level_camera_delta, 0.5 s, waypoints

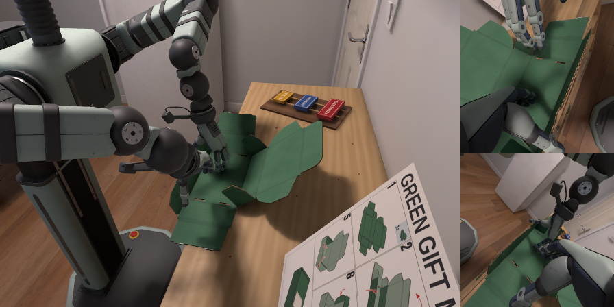R -94 433 468, 1 100 6, 25 -6 97, 81, tips 13 -11 103, 17 88 104, 3 89 105, -11 90 102. L -85 485 624, -34 92 18, -78 -38 50, 81, tips 12 10 103, 18 -89 104, 3 -87 106, -10 -90 102. Base. Camera 1399, -2 60 80, 100 4 0

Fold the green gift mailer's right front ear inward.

R398506475500500498500t500500500i500501500m500500500r500501500 L500507499501501503500t500500500i500501500m503474491r500500500 B500500500
